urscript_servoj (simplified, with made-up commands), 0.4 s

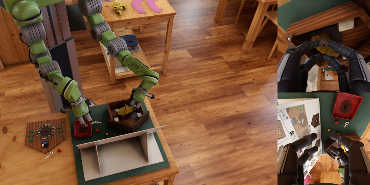R joints 15 6 80 34 130 155 -42, 570 -262 224, 13 22 -97, -86 51 0, 29, tips 19 -22 147, 18 22 147, -18 22 147, -18 -23 146. L joints -8 35 37 21 145 139 -93, 573 54 78, -31 -25 -92, 62 -78 0, 17, tips 18 16 146, 18 -17 146, -18 -7 146, -18 3 146. Torso joints 682. Base. Camera 1287 -717 1277, -45 53 -72, 74 68 3
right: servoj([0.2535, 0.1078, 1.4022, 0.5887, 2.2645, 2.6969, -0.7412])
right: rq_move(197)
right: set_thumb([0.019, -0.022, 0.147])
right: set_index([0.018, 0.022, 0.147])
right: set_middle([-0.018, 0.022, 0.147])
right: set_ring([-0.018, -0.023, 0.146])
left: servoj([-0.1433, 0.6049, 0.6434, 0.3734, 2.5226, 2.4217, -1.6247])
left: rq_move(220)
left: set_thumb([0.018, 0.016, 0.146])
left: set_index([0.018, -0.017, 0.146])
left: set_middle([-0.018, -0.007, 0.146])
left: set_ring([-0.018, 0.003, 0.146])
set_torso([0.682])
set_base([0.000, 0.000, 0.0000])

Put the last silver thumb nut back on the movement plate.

right: servoj([0.2544, 0.1108, 1.4001, 0.5872, 2.2651, 2.6964, -0.7417])
right: rq_move(196)
right: set_index([0.018, 0.023, 0.147])
right: set_ring([-0.018, -0.023, 0.147])
left: servoj([-0.1427, 0.6107, 0.6235, 0.3789, 2.5340, 2.4046, -1.6164])
left: rq_move(250)
left: set_thumb([0.018, 0.000, 0.139])
left: set_index([0.018, 0.007, 0.135])
left: set_middle([-0.018, 0.018, 0.132])
left: set_ring([-0.018, -0.022, 0.131])
set_base([0.000, 0.000, 0.0002])
